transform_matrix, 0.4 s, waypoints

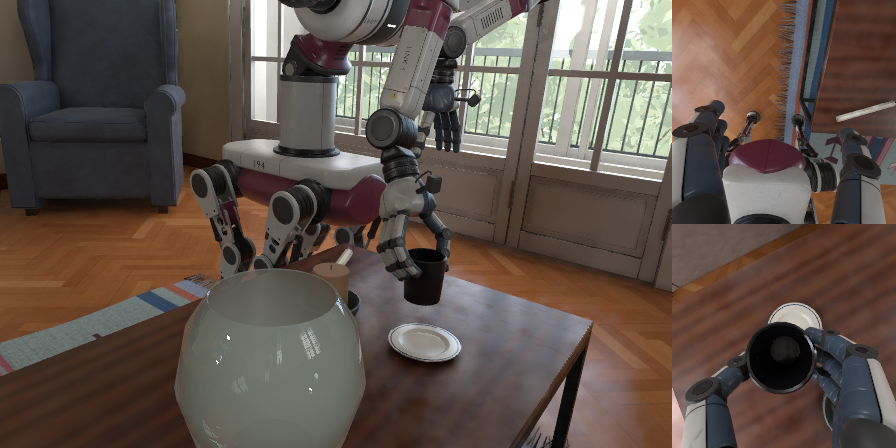R 654 -407 117, 46 -19 -87, -39 -92 0, 56, tips 0 -40 145, 23 31 147, 0 34 147, -23 28 146. L 460 -35 248, 0 0 -100, 0 -100 0, 126, tips 0 76 145, 23 -74 147, 0 -74 147, -23 -74 147. Camera 1004 -1090 424, -59 75 -31, 78 63 5
right matrix: 0.796 -0.391 0.462 0.654 -0.340 -0.920 -0.193 -0.407 0.501 -0.004 -0.866 0.117; gripper: 0.056; thumb: 0.000 -0.040 0.145; index: 0.023 0.031 0.147; middle: 0.000 0.034 0.147; ring: -0.023 0.028 0.146
left matrix: 1.000 0.001 0.002 0.460 0.001 -1.000 -0.001 -0.035 0.002 0.001 -1.000 0.248; gripper: 0.126; thumb: 0.000 0.076 0.145; index: 0.023 -0.074 0.147; middle: 0.000 -0.074 0.147; ring: -0.023 -0.074 0.147

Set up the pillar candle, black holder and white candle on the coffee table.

right matrix: 0.796 -0.391 0.463 0.685 -0.340 -0.921 -0.193 -0.449 0.502 -0.004 -0.865 0.075; gripper: 0.041; thumb: 0.000 -0.028 0.144; index: 0.023 0.024 0.146; middle: 0.000 0.026 0.146; ring: -0.023 0.026 0.146
left matrix: 1.000 0.001 0.002 0.460 0.001 -1.000 0.000 -0.035 0.002 0.000 -1.000 0.248
